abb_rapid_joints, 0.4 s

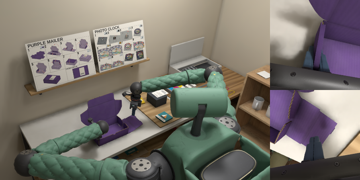R joints 94 47 -106 107 89 -72 16, 756 -206 90, 2 7 -100, 68 -73 -3, 0. L joints 77 41 -100 115 34 -71 87, 776 106 22, 61 0 -79, -1 -100 0, 9. Torso joints 710. Base. Camera -456 706 1285, 67 -50 -55, -58 -81 4
T_ROB_R: MoveAbsJ [93.6,47.4,-106.2,106.8,88.9,-72.2,16.2], vmax, fine, tool0;
T_ROB_R: g_MoveTo 0.0;
T_ROB_L: MoveAbsJ [77.5,41.0,-100.1,114.6,34.2,-71.5,86.6], vmax, fine, tool0;
T_ROB_L: g_MoveTo 8.8;
Set_torso [709.8];
Set_base [0.0,0.0,0.0];

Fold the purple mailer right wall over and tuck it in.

T_ROB_R: MoveAbsJ [91.2,52.2,-107.4,104.8,89.9,-69.0,46.4], vmax, fine, tool0;
T_ROB_L: MoveAbsJ [76.6,40.8,-100.5,114.4,30.8,-71.5,88.3], vmax, fine, tool0;
T_ROB_L: g_MoveTo 0.4;
Set_torso [708.1];
